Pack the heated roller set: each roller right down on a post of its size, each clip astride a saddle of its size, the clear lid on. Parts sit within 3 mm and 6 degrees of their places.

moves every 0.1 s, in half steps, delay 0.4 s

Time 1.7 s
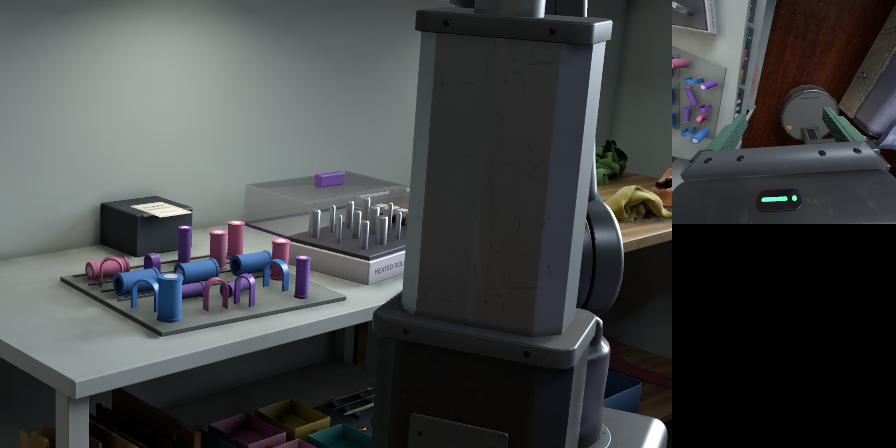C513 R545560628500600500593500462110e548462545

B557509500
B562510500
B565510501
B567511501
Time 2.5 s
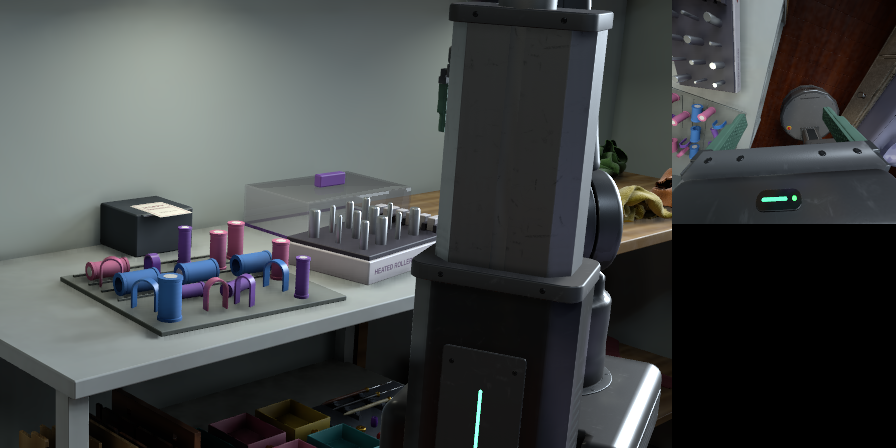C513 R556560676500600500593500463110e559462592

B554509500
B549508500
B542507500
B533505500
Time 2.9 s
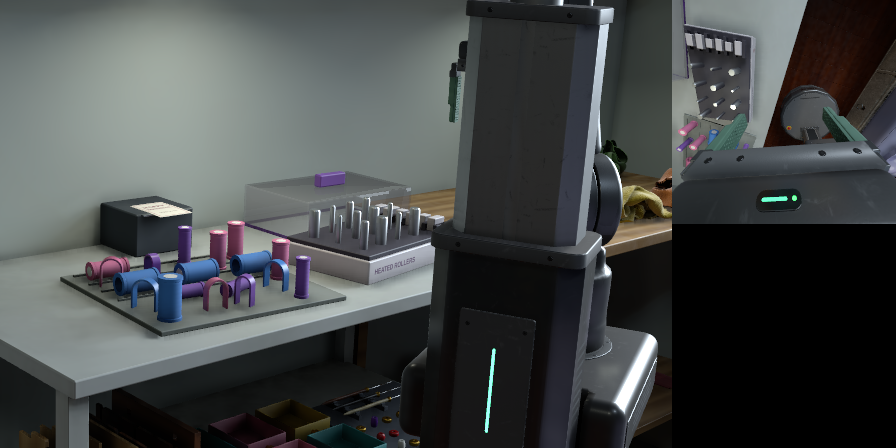C513 R563560704500600500593500462110e566462620

B524504500
B515502500
hold
hold
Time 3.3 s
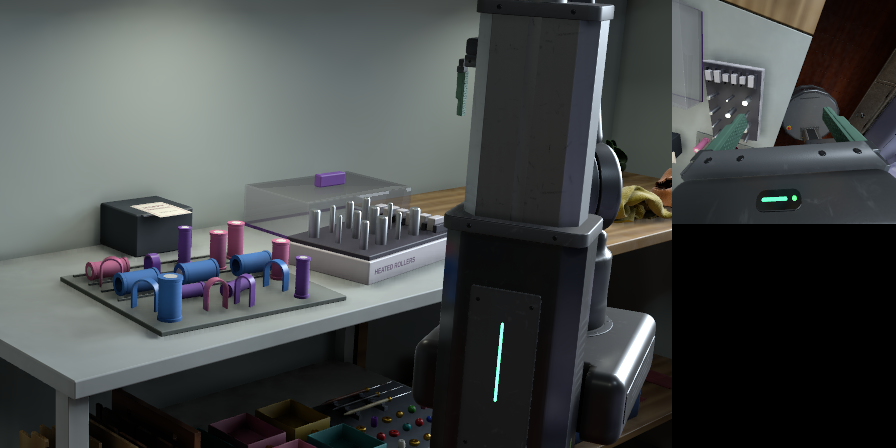C513 R567561723500600500593500462110e570462638

hold
hold
hold
R483504481502498500500
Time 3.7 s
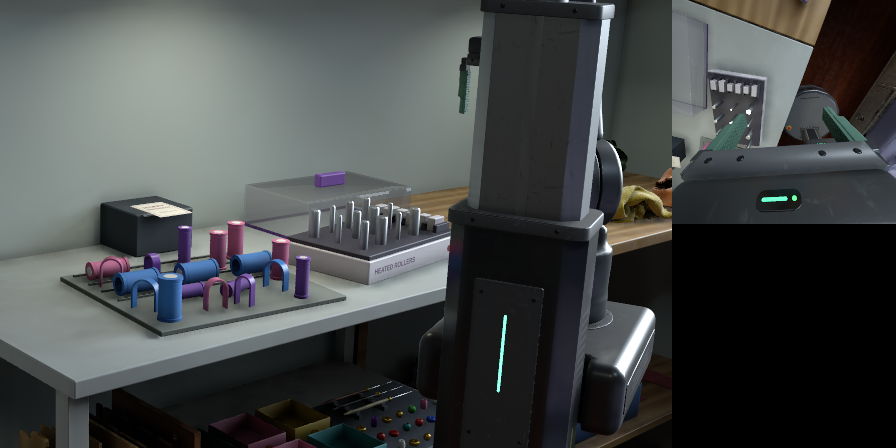C513 R568560726500600500593500463110e571462642

R464508462504496499500
R445510442507494497500
R432516432507492497500
R427518425509490497500
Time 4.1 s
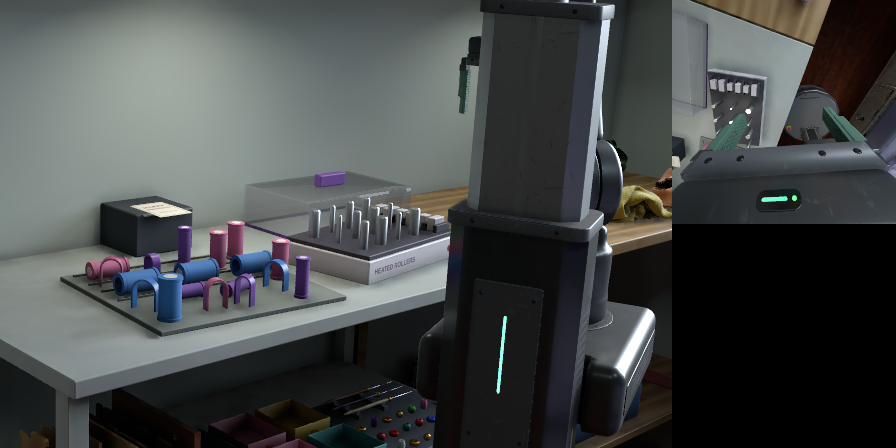C513 R566561725500600500593500463110e571462641

R425518425509490497500
R423518424508490499500
R423518424508490499500
R425518425508490499500
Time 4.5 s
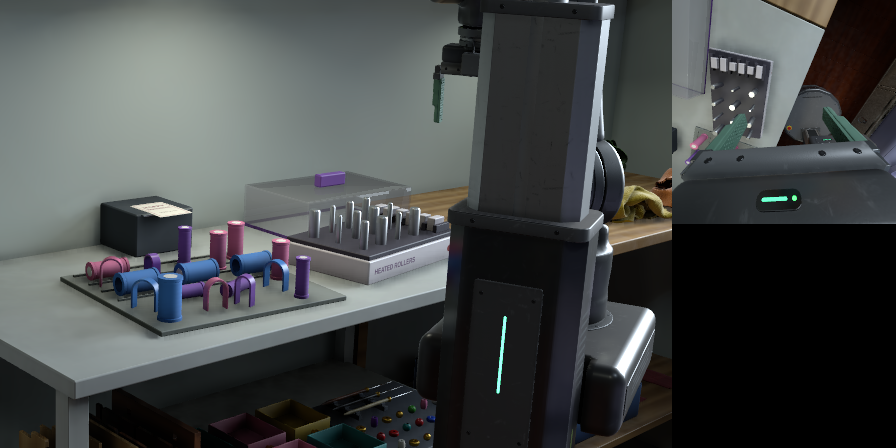C513 R552564711502600506595500469110e570459629

R425518425508492499500
R423520426506492499500
R423518426506490499500
R423518426508490499500
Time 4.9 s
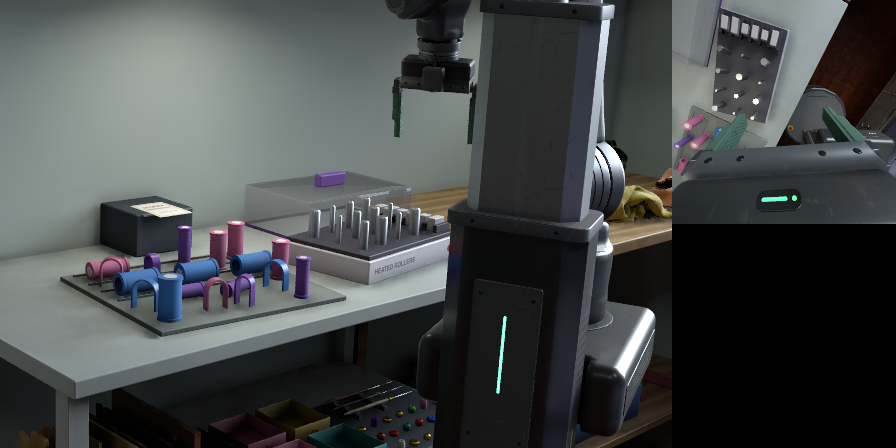C513 R535568694504599513597500476110e572458620

R423518426508490501500
R427518429506490501500
R432516434506492501500
R446514448504494501500
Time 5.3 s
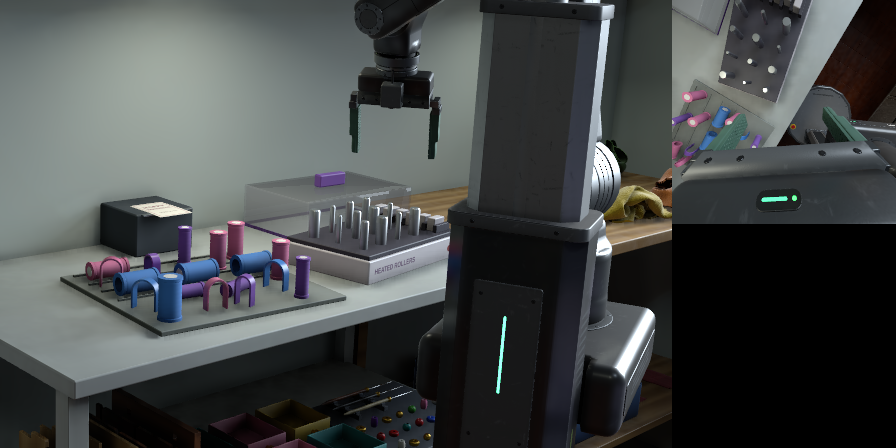C513 R518573678504598520598499482110e570458618

R465510466502496500500
R484504485502498500500
hold
hold
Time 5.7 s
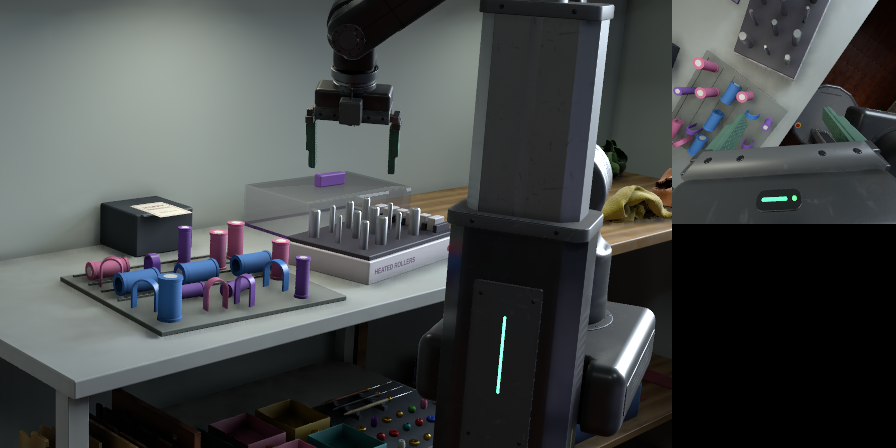C513 R504576663503597525599500489110e564459617

R502500500
hold
R494506497500500500460
R484518489500500500460
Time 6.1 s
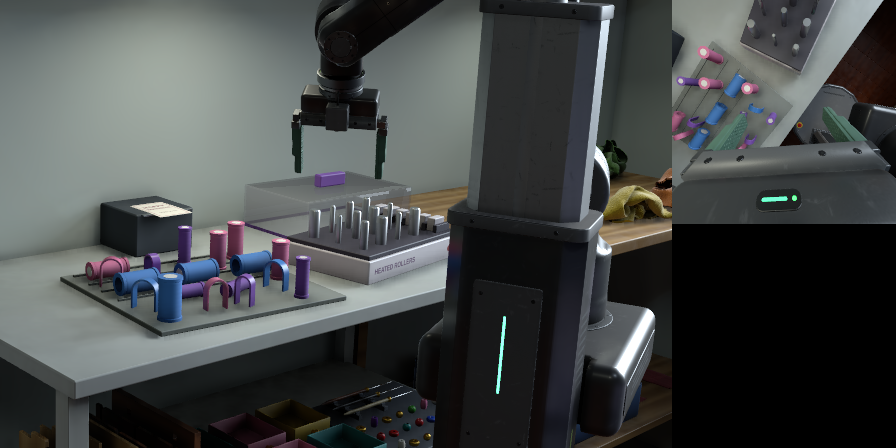C513 R502577661503596526599500490110e562459617

R472542483500500500460
R465568478
R465582478498500500460
R469584479500500502460
R476570484500502502464
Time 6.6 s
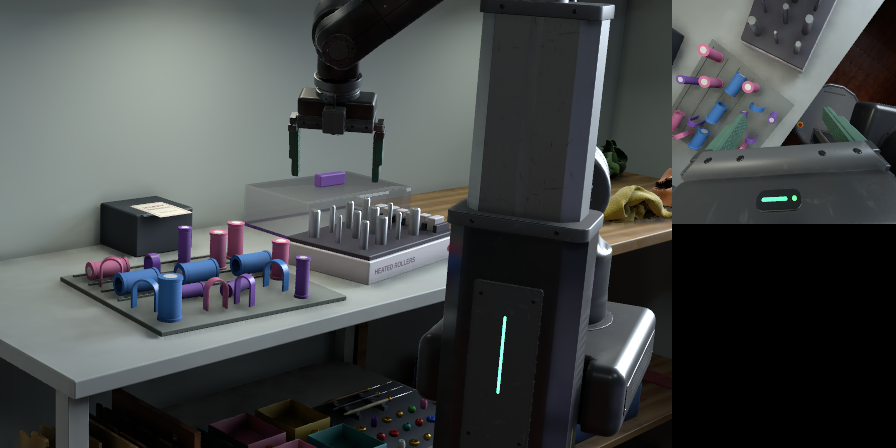C513 R499580660503596526599500489109e556460618

R488550490
R497532495
R500522498
R502512500
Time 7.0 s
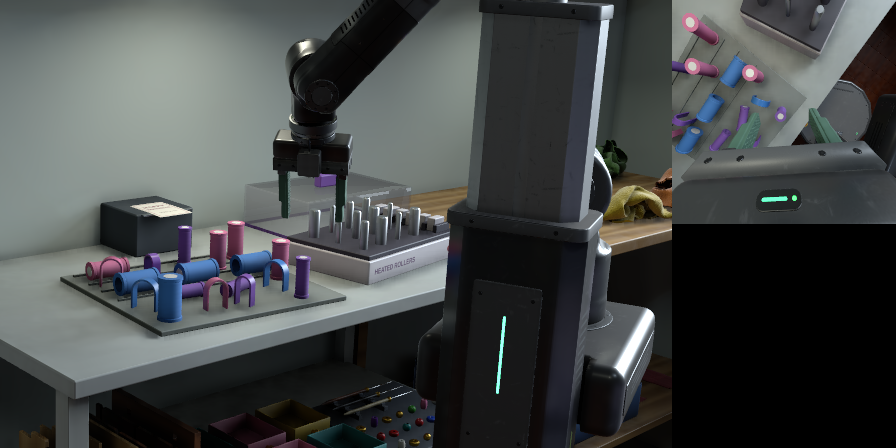C513 R491598655503596526599500489068e536466619

hold
R502500500
hold
hold
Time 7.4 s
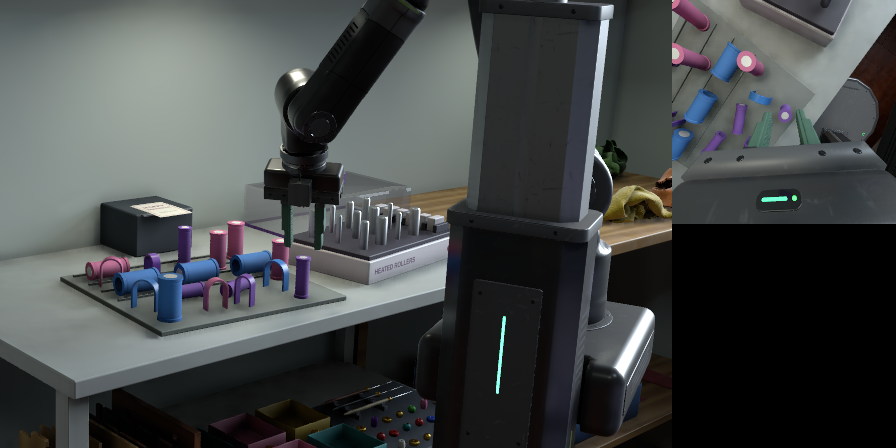C513 R490605654503597526599500489034e530469619

R504518501
R504536501
R504540503
R502534500
R502520500
